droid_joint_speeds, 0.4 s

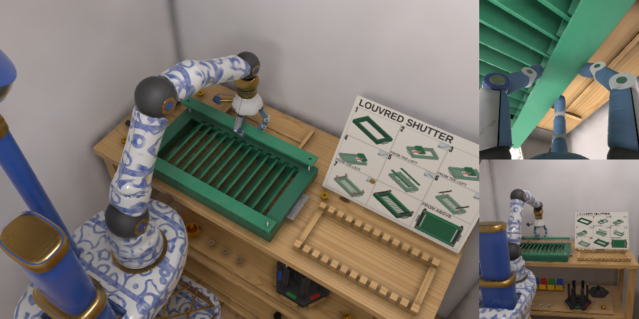R joints 4 24 -5 91 2 64 -8, 536 -66 95, 1 0 -100, 100 -2 1, 54, tips 0 -32 147, 32 19 147, -31 19 147. Torso joints 458. Base. Camera -328 -629 1220, 51 36 -78, 54 -84 -3

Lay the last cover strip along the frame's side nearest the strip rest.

[0.03, 0.00, 0.01, 0.07, 0.03, -0.10, -0.04, 0.72, 0.000, 0.000, 0.000, 0.000, 0.000, 0.000, 0.000, 0.000, 0.000, 0.000, 0.000, 0.000, 0.000]
